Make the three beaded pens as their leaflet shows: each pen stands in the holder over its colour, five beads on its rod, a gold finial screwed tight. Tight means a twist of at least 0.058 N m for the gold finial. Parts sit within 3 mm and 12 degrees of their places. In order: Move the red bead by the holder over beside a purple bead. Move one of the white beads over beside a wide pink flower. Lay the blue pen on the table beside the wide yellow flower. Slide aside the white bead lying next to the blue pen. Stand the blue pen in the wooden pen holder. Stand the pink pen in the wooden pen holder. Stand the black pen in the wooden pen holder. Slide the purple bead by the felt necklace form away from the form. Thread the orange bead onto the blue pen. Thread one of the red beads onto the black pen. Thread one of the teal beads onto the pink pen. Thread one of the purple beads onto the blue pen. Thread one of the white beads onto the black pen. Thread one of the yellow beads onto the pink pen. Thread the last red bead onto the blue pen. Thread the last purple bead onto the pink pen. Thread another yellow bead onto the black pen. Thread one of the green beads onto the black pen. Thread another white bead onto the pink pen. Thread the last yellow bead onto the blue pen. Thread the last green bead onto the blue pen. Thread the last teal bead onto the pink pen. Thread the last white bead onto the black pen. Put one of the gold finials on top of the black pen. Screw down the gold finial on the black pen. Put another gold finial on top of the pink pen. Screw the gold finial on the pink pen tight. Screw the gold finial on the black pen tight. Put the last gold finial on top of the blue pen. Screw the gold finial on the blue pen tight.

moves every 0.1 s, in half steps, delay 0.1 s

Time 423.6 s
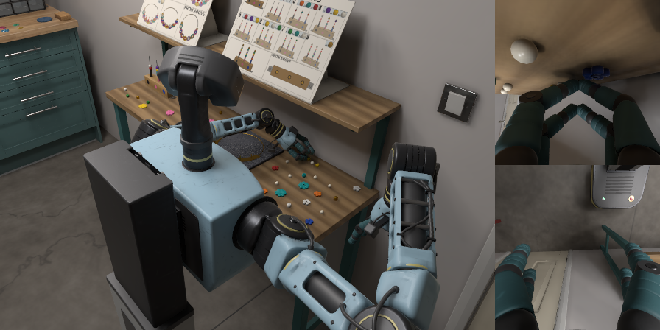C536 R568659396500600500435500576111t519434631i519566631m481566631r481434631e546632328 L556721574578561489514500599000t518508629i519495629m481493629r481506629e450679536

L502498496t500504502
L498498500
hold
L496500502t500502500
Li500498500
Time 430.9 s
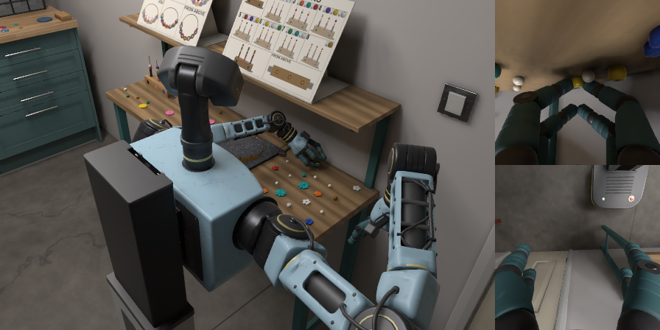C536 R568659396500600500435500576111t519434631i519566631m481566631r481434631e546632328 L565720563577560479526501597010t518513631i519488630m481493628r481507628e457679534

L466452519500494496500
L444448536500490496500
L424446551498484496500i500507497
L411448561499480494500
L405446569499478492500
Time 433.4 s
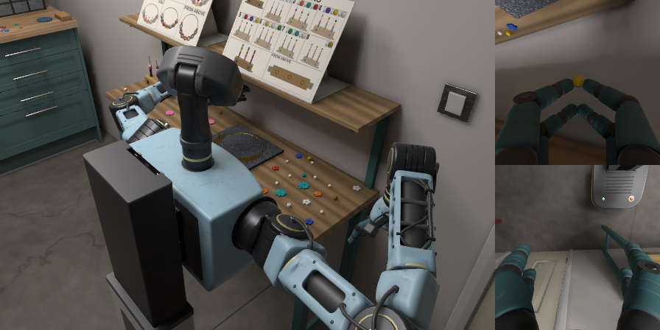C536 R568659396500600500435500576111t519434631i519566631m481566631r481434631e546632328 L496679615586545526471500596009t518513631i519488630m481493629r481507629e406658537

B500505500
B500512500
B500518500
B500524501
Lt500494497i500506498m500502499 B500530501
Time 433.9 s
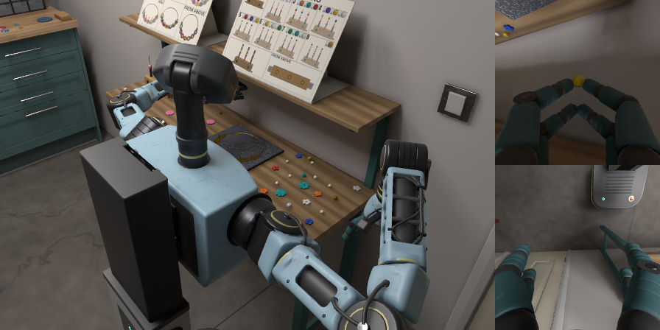C536 R564660400499600500435499576111t519434631i519566631m481566631r481434631e543632331 L493678619585545526471500596009t518513631i519488630m481493629r481507629e403658540

B500536501
B500541500
B500545501
Lt501496499i500507497 B500550501
B500554501
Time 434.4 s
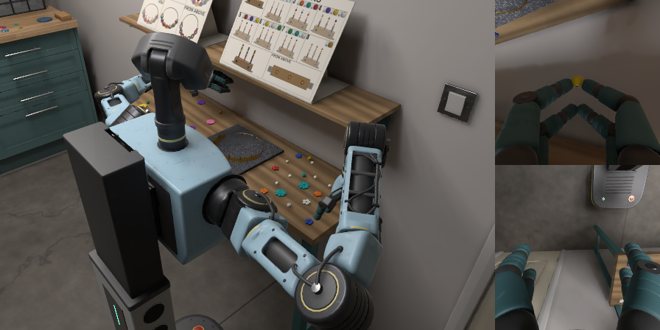C536 R550659416499600500434500576111t519434631i519566631m481566631r481434631e530632347 L478678635585545526470500596009t518512630i519487630m481493629r481507629e390658555

B499558501
B499562501
B500565501
L496500500 B500566501
B500568501
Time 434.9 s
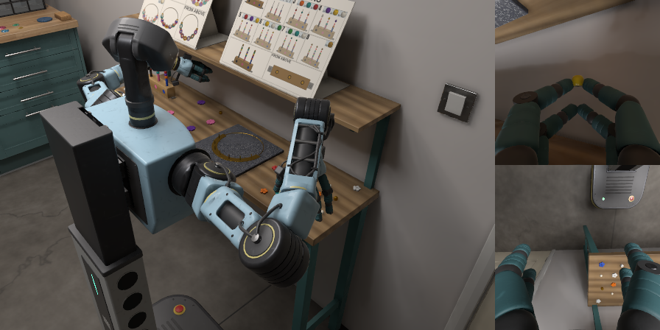C536 R529659441500600500434500575111t519434631i519566631m481566631r481434631e510632371 L456678660585545527470500595009t519513631i519488630m481493629r481507629e369658579

B500569501
B500570502
B499570502
B499569501
B500568501
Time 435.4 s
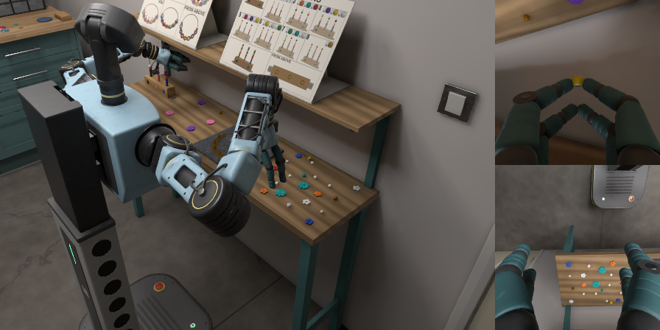C536 R501659473500600500434500575111t519434631i519566631m481566631r481434631e481632404 L427679691585545527470500595009t519513631i519488630m481493629r481507629e338658612

B500567501
B500565501
B500562501
B500558501
B499555501
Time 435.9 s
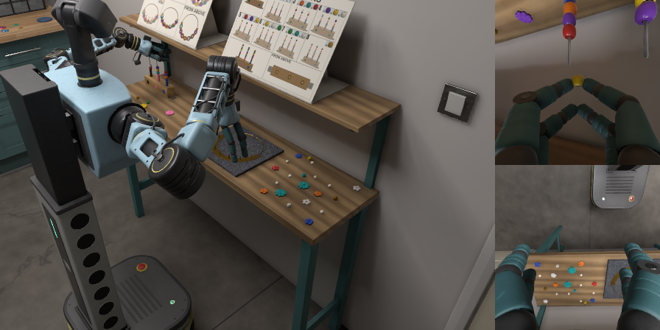C536 R481659497500600500434500575111t519434631i519566631m481566631r481434631e462632426 L406679714585545527469500595009t519513631i519488630m481493629r481507629e319658632

B499551501
B500546501
B500541501
B500536501
Lt499495498i501507498 B500531501
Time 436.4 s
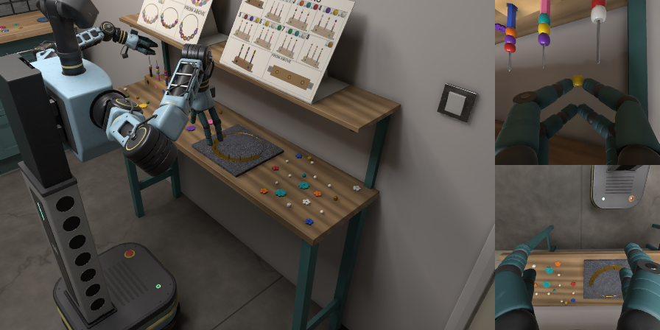C536 R464659516500600500433500574111t519434631i519566631m481566631r481434631e445632445 L388679733585545528469500595009t519513631i519488630m481493629r481507629e301658652

B500525500
Li501507498 B500519500
Li501507497 B500512500
Li501507497 B500506500
Li501507497
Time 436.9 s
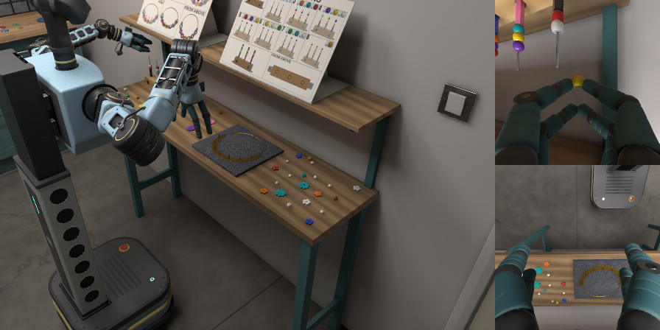C536 R457659524500600500433500574111t519434631i519566631m481566631r481434631e437632455 L381679741585545528469500595009t518513630i519488630m481493629r481507629e293658661

Li501507497
Li501507498
hold
hold
hold
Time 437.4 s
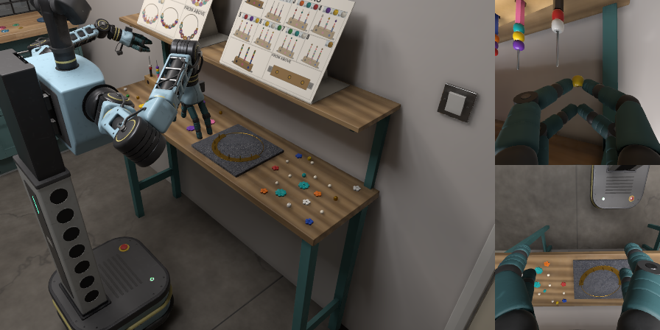C536 R457659523500600500433500574111t519434631i519566631m481566631r481434631e437632455 L381679741585545528469500595009t518513630i519487631m481493629r481507629e293658661

hold
L503500492497488506500
L505502486495478510500
L506502481495468514500
L506502479495466514500
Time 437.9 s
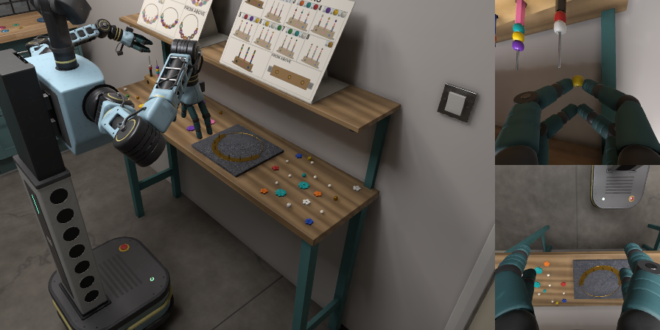C536 R457659523500600500433500574111t519434631i519566631m481566631r481434631e437632455 L382679739580549535460501591009t518513630i519488631m481493629r481507629e290655660

L506502479493466513500
L508502479493464513500
L508502481491464513500
L506500483493466511500
L503498488495474508500
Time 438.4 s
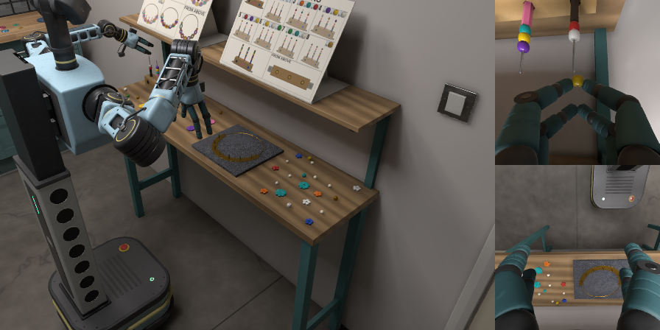C536 R457659523500600500433500574111t519434631i519566631m481566631r481434631e437632455 L383680736565558549440500580009t518513630i519488631m481493629r481507629e288652660

hold
L500498496
hold
Li501508497
hold
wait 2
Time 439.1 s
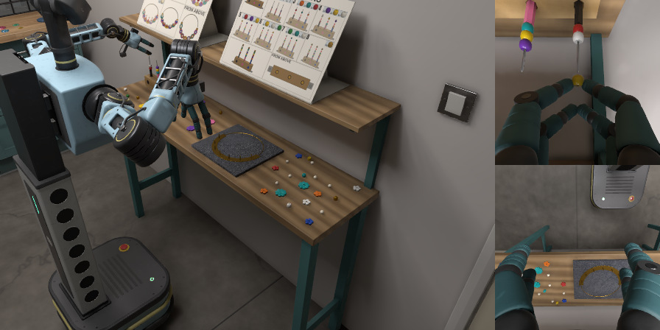C536 R457659523500600500433500574111t519434631i519566631m481566631r481434631e437632455 L383680735559560553433500575009t518512630i519488631m481493629r481507629e289652660

L500502498
L500506500500500498500
L500508500
L500508498
L498506498
hold
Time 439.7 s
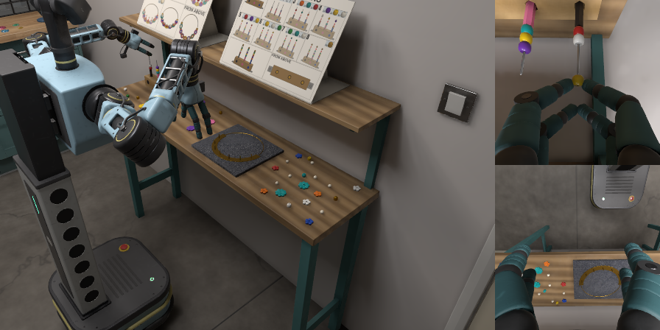C536 R457659523500600500433500574111t519434631i519566631m481566631r481434631e437632455 L383682735560560553433500575009t518512630i519488631m481493629r481507629e289652660

hold
hold
hold
L498516498
L498532498
L498542498
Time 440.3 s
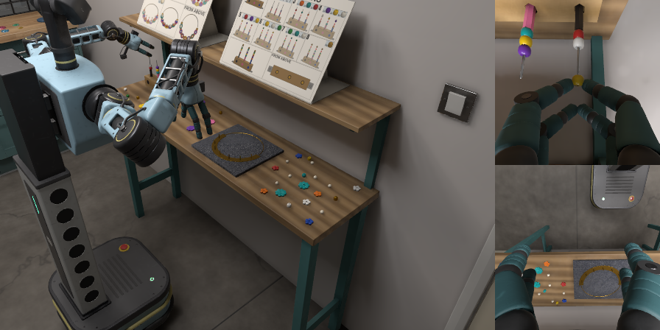C536 R457659523500600500433500574111t519434631i519566631m481566631r481434631e437632455 L383683735560560553433500575009t518512630i519488631m481493629r481507629e289652660

L498540498498500502500
L500534498
L500530498
L498518498500500500500t500496499
L498508498t500497499i500506497
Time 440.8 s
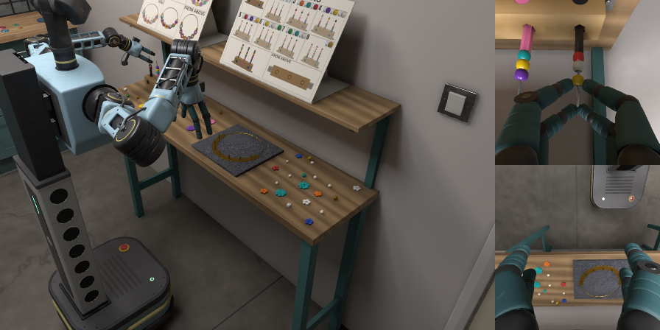C536 R457659523500600500433500574111t519434631i519566631m481566631r481434631e437632455 L383691735559561553433501575009t518512630i519488631m481493629r481507629e290654660

Lt500499500i500502499m500501500r500499500
Lt500501500i500499500m500499500r500501500
Lt500503500i500497500m500497500r500503500
Lt500505500i500495500m500494500r500506500
Lt500506500i500494500m500491501r500509501
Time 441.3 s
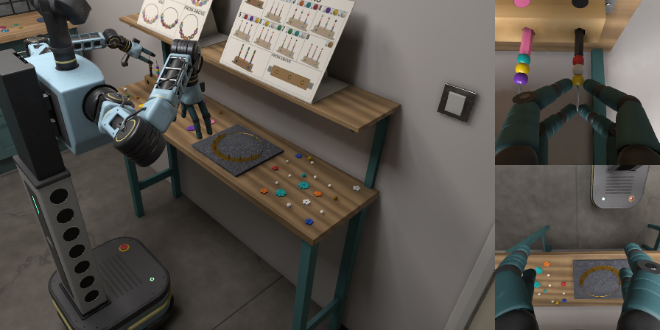C536 R457659523500600500433500574111t519434631i519566631m481566631r481434631e437632455 L383692735560561553433501575015t518516631i519485630m481491629r481510629e290654660

Lt500503500m500491501r500508501
Lm500493501r500506501
L496498496m500496501r500504501
L480496482t501500500
L463494466t501503500i500497500m500496501r500504501
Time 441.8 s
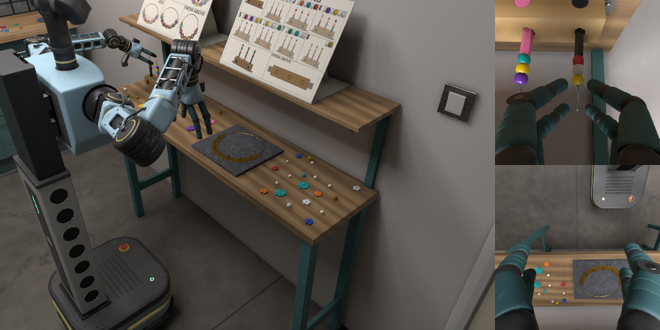C536 R457659523500600500433500574111t519434631i519566631m481566631r481434631e437632455 L383692735560561553433501574023t518519631i519481631m481481630r481518630e289653660

L452494455500506500500
L453498453500514500500
L460506458498524502500
L467510465498534504500r500501500
L473516471498540504500
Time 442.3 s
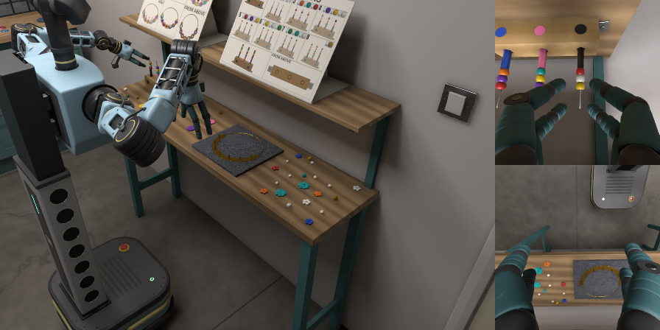C536 R457659523500600500433500574111t519434631i519566631m481566631r481434631e437632455 L374693726564562546442500581028t519522631i519478631m481478631r481521631e281639654

L475516473498544502500
L479516474498546502500
L481516472498548502500
L481516470500550502500
L481518470500550502500
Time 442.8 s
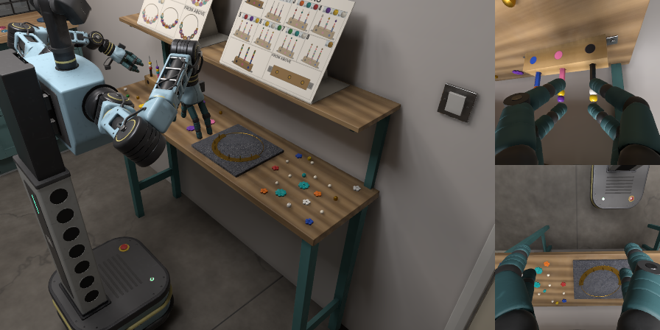C536 R457659523500600500433500574111t519434631i519566631m481566631r481434631e437632455 L370696721573564525467501594028t519522631i519478631m481478631r481522631e280639653

L481518472500548502500
L481518472500548502500
L481518470500548502500
L479518470500548502500
L479518470500548504500
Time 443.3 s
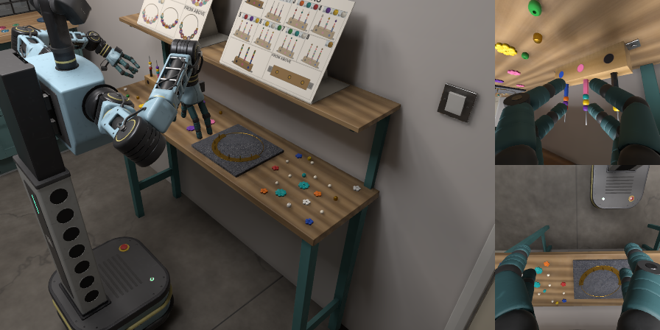C536 R457659523500600500433500574111t519434631i519566631m481566631r481434631e437632455 L366700714576565499501501600028t519522631i519478631m481478631r481522631e281643655

L479518472502548504500
L479518472502548504500
L479520470502548504500
L479520470502548504500
L479518470502548504500
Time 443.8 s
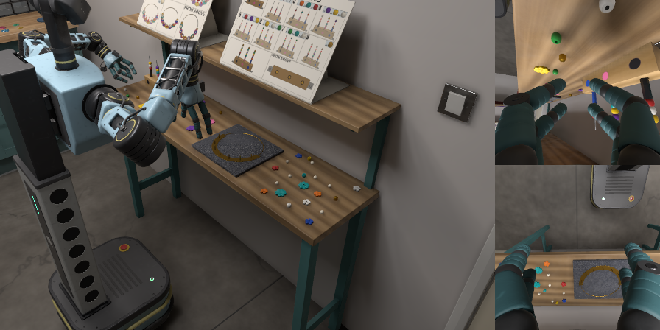C536 R457659523500600500433500574111t519434631i519566631m481566631r481434631e437632455 L361705707569567472538500593028t519522631i519478631m481478631r481522631e286650658

L481518470502548504500
L481518472502544504500
L486514478500532502500
hold
hold
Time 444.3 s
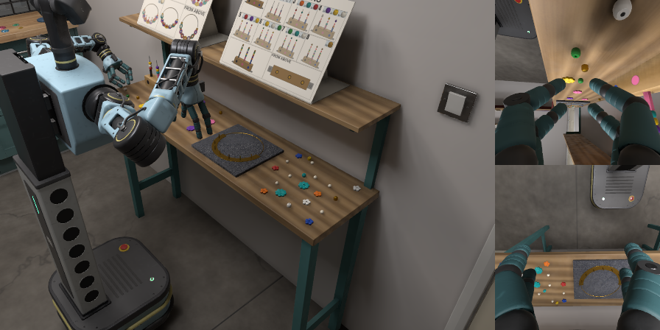C536 R457659523500600500433500574111t519434631i519566631m481566631r481434631e437632455 L358708703558568456560500580028t519522631i519478631m481478631r481522631e291654661

hold
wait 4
L500498496
hold
hold
hold
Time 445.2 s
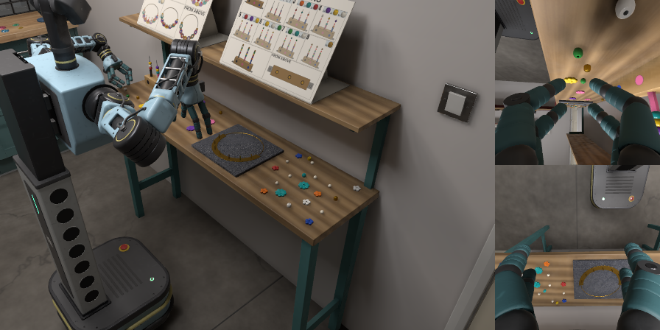C536 R457659523500600500433500574111t519434631i519566631m481566631r481434631e437632455 L358708702557568455561501579028t519522631i519478631m481478631r481522631e291655661

L500518498495500491500
L502536496489500485500
L502548496486500480500
L502548496486500480500
L502540496489500485500
L503534494
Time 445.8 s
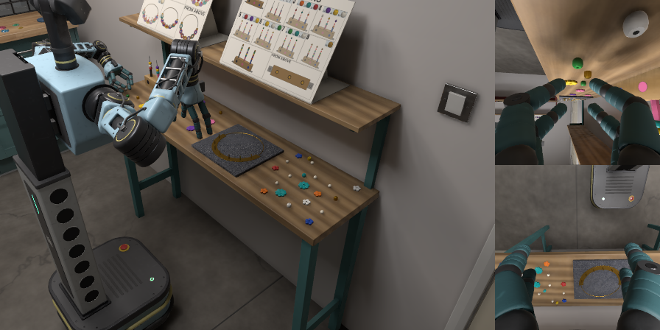C536 R457659523500600500433500574111t519434631i519566631m481566631r481434631e437632455 L359715702564558449562500579028t519522631i519478631m481478631r481522631e296662662

L503526494498500496500
L503522494500500498500
hold
L500506498
hold
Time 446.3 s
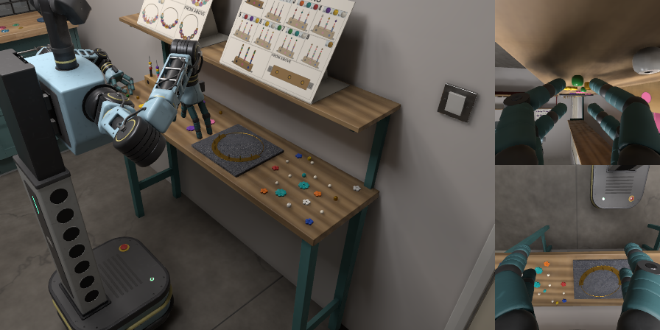C536 R457659523500600500433500574111t519434631i519566631m481566631r481434631e437632455 L359720701566555448562500579028t519522631i519478631m481478631r481522631e297664662

hold
Lt500490500i500510500m500510500r500495500
hold
Lt500496500i500506500m500505500r500495500
Lt500497500i500504500m500504500r500495500
Lt500498500i500499500r500495500
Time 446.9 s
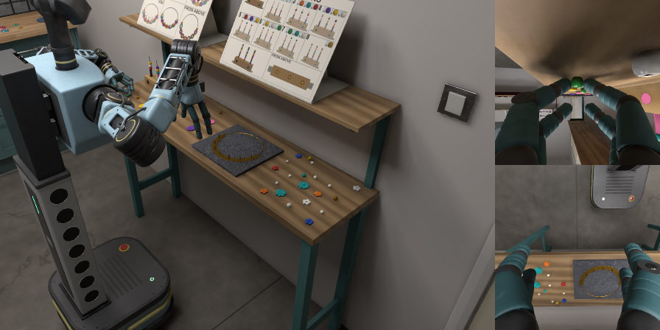C536 R457659523500600500433500574111t519434631i519566631m481566631r481434631e437632455 L359720701566555449562500579013t519515631i519485631m481486631r481517631e298664662

Lt500499500i500501500r500498500
Lt500497499i500506498m500506498r500495498
Lt500498499i500506498m500504498r500497498
Lt500496499i500507498m500504498r500496498
Li500505498
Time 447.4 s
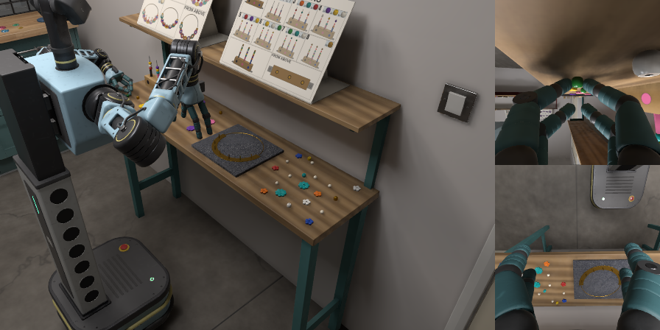C536 R457659523500600500433500574111t519434631i519566631m481566631r481434631e437632455 L359720701566555449562500579011t519513631i519487631m481492629r481511629e298664662

Lr500499500
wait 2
L498486500498500500500
L498472502498498498500
L503450512498492498500
L508432525496486496500
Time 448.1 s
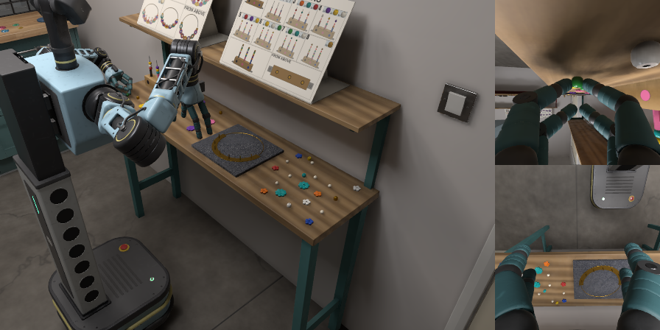C536 R457659523500600500433500574111t519434631i519566631m481566631r481434631e437632455 L359717702567554449561500579010t519513631i519487631m481492629r481510629e297663662

L518414542497476494500
L526402557495468491500
L533394566495460491500
L537390570495456489500
L539390572495454489500
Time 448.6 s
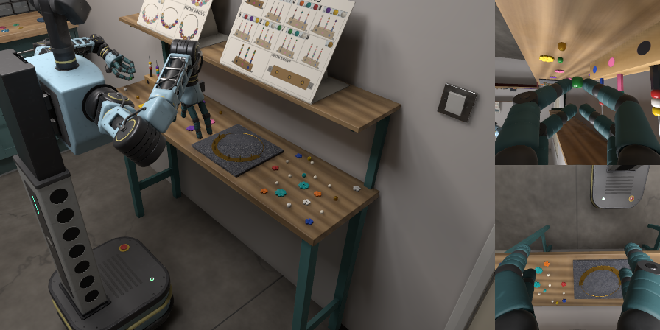C536 R457659523500600500433500574111t519434631i519566631m481566631r481434631e437632455 L365698714579549464542501591010t519513631i519487631m481492629r481510629e296658663

L541392575497454488500i500506499m500501500r500499500
L546408581497454488500t500496498i500507498m500502499r500498499
L554426586499454488500t500495498i500508497m500503499r500497499
L563452593499454488500i500509497m500503499r500497499
L569474595499456488500
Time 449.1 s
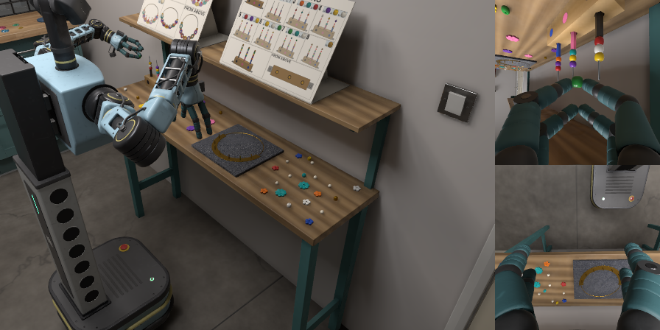C536 R457659523500600500433500574111t519434631i519566631m481566631r481434631e437632455 L375680731590542489511501599010t519512631i519487631m481494628r481508629e300657665

L553488570501466490500
L530496539
hold
hold
Lt500497499i500506498m500500501r500501500
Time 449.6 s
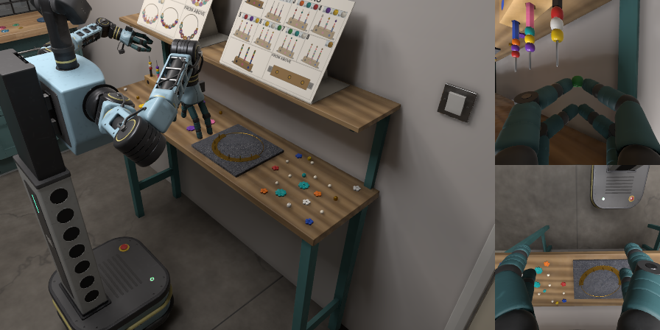C536 R457659523500600500433500574111t519434631i519566631m481566631r481434631e436632455 L382678741592539503497500600009t519512631i519487631m481494628r481508629e306658667

Li500505498m500499501r500501501
L500500496500492504500
L501502490499482508500
L502502482499472514500
L502502476499466514500
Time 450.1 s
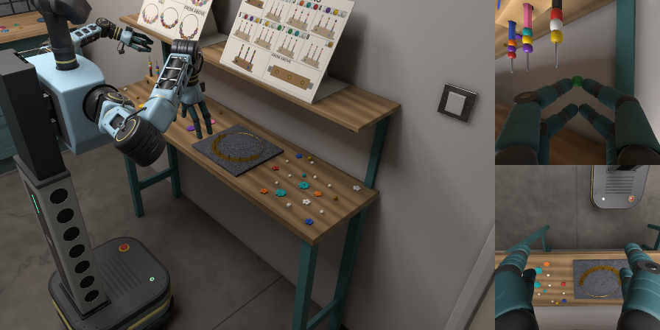C536 R457659524500600500433500574111t519434631i519566631m481566631r481434631e436632455 L382679741591541508491500600010t519513631i519487631m481494629r481509630e303658666

L503502474496464516500
L504504476497464514500
L504504476497464514500
L504504478495464514500
L502500482497470510500t500496499i499507497m500501499r500499499
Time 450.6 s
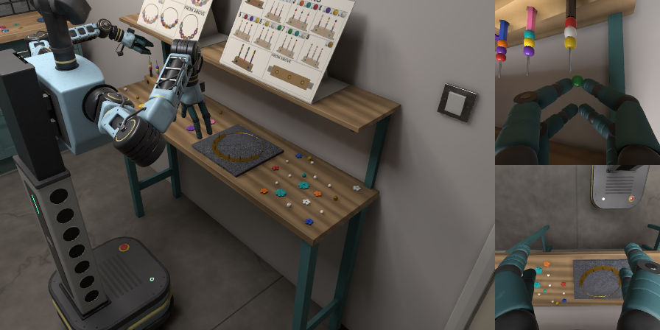C536 R457659523500600500433500574111t519434631i519566631m481566631r481434631e437632455 L383680737581551530465500594010t519513631i519487631m481493629r481509630e291652661

L501500488497482506500t500495499i499508497m500502499r500498499
Lt500497499i499506498m500499500r500500499
Lm500499500
Lr500501500
L498498498
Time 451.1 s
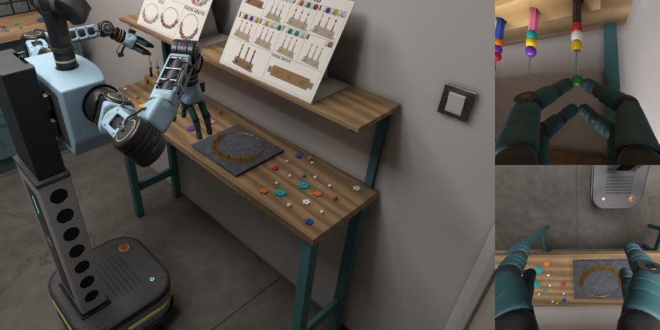C536 R457659523500600500433500574111t519434631i519566631m481566631r481434631e437632455 L383681735575554537456500590010t519513631i519487631m481493629r481509629e288649660

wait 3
L500500498
L500502498
L500504496500502500500
L500506496
hold
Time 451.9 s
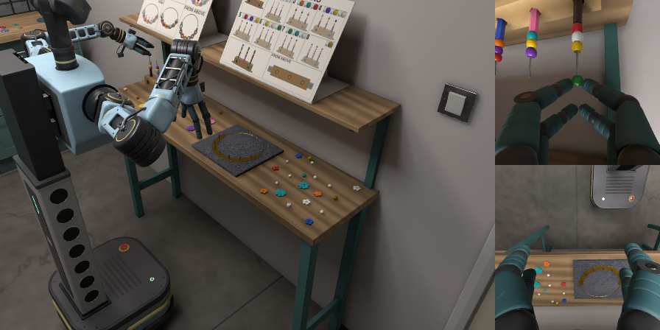C536 R457659523500600500433500574111t519434631i519566631m481566631r481434631e437632455 L383681735575554537456500590010t519513631i519487631m481493629r481509629e288649660

hold
hold
hold
L498516498
L498532500500498500500
L498540500
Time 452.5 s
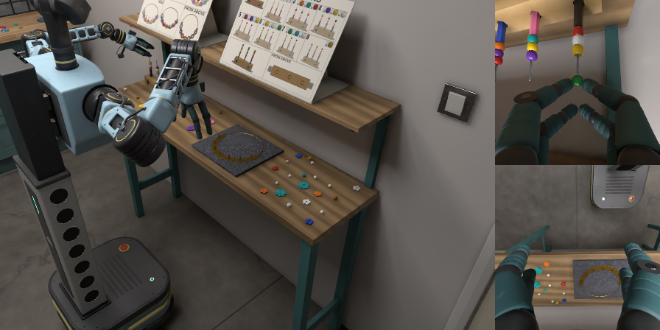C536 R457659523500600500433500574111t519434631i519566631m481566631r481434631e437632455 L383683735576554536457500590010t519513631i519487631m481493629r481509629e288650660

L498534500
L498522498
Li499504499
Lt500499500i500501500
Lt500501500i500499500m500499500r500501500
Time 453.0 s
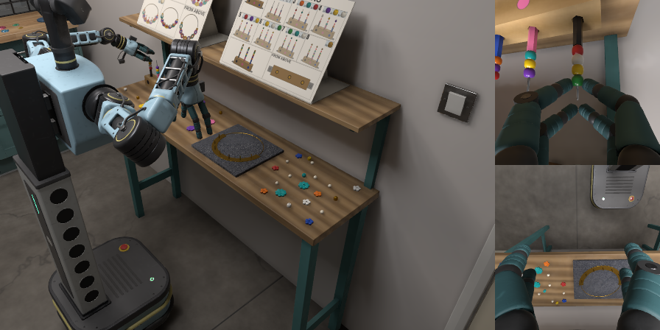C536 R457659523500600500433500574111t519434631i519566631m481566631r481434631e437632455 L383689735575554537456500590010t519513631i519487631m481493629r481509629e289651660

Lt500504500i500497500m500496500r500504500
Lt500505499i500495499m500494500r500506500
Lt500506500i500495500m500491501r500507501
Lm500492502r500506502
Lm500493501
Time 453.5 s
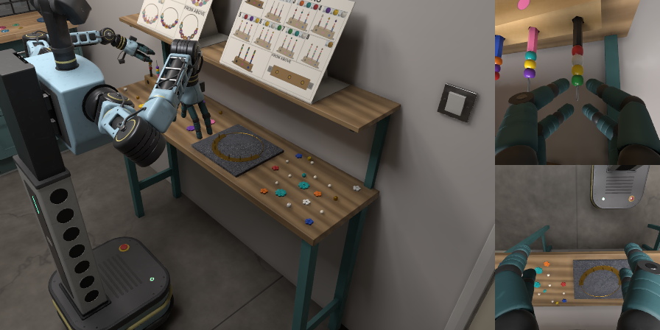C536 R457659523500600500433500574111t519434631i519566631m481566631r481434631e437632455 L383689735575555537456500590022t519519631i519481631m481485630r481516630e289651660

L494498495m500496501r500503501
L475496487m500497501
L452494475500502500500t500502500i500497500m500496501r500504500
L437498469500508502500
L433506467498516504500
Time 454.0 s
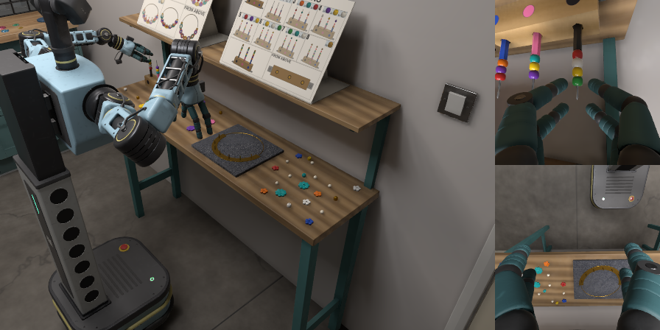C536 R457659523500600500433500574111t519434631i519566631m481566631r481434631e437632455 L377689732575555536457500590026t519521631i519479631m481479631r481521631e284646657

L439518472497526506500
L444530476497538508500
L448538479497544510500
L448540479497550510500
L448542479497550510500
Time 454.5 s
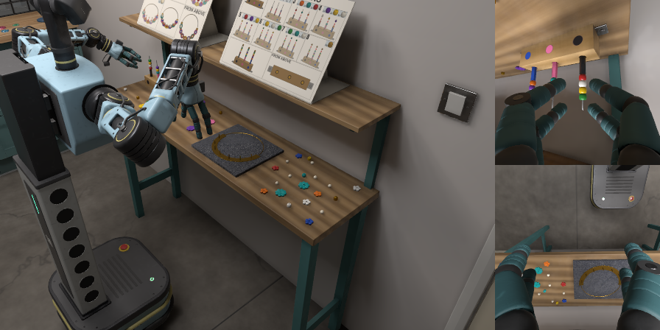C536 R457659523500600500433500574111t519434631i519566631m481566631r481434631e437632455 L367694727578559519476500597028t519522631i519478631m481478631r481522631e282644655

L450544477499552510500
L450544477499550512500
L450544477501550512500
L450544477501550512500
L452544477501548512500
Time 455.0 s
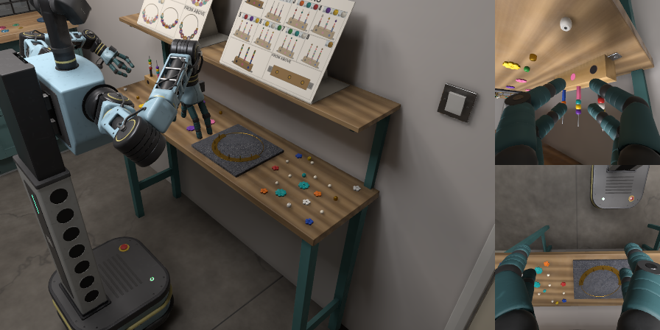C536 R457659523500600500433500574111t519434631i519566631m481566631r481434631e437632455 L355704722575565488515500599028t519522631i519478631m481478631r481522631e287651659

L466532482501536508500
hold
hold
hold
hold
